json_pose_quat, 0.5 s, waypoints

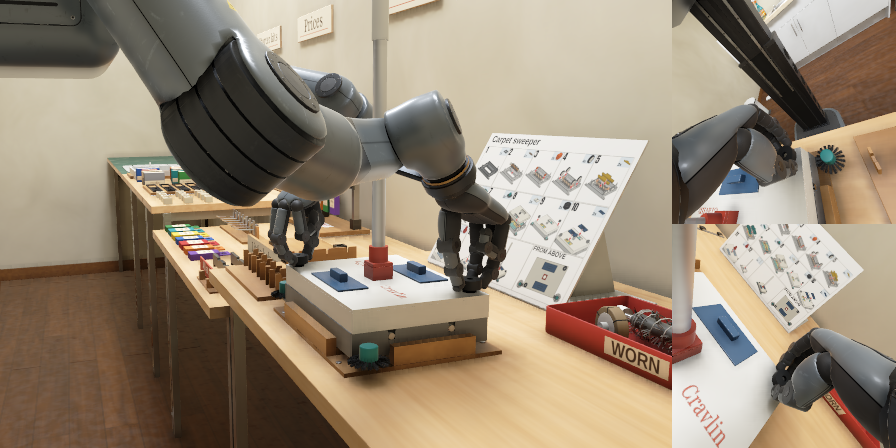R 548 -90 918, 0 0 -100, 94 34 0, 21, tips 17 28 123, 25 65 125, 6 66 125, -14 43 56. L 388 136 919, -1 0 -100, 93 37 -1, 20, tips 18 -29 123, 25 -65 124, 6 -66 125, -13 -42 57. Base. Camera 84 -846 1130, 34 92 -16, 94 -35 0
{"right": {"position": [0.548, -0.090, 0.918], "rotation": [0.002, 0.573, 0.820, -0.001], "gripper": 0.021, "thumb": [0.017, 0.028, 0.123], "index": [0.025, 0.065, 0.125], "middle": [0.006, 0.066, 0.125], "ring": [-0.014, 0.043, 0.056]}, "left": {"position": [0.388, 0.136, 0.919], "rotation": [0.002, -0.563, -0.826, 0.001], "gripper": 0.020, "thumb": [0.018, -0.029, 0.123], "index": [0.025, -0.065, 0.124], "middle": [0.006, -0.066, 0.125], "ring": [-0.013, -0.042, 0.057]}, "base": [0.000, 0.000, 0.000]}

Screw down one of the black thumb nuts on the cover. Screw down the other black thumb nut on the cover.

{"right": {"position": [0.548, -0.093, 0.917], "rotation": [0.003, 0.280, 0.960, -0.006], "gripper": 0.026, "thumb": [0.017, 0.025, 0.123], "index": [0.025, 0.068, 0.125], "middle": [0.006, 0.069, 0.125], "ring": [-0.013, 0.042, 0.056]}, "left": {"position": [0.385, 0.134, 0.918], "rotation": [0.003, -0.266, -0.964, -0.002], "gripper": 0.026, "thumb": [0.018, -0.025, 0.123], "index": [0.025, -0.068, 0.124], "middle": [0.006, -0.069, 0.125]}}
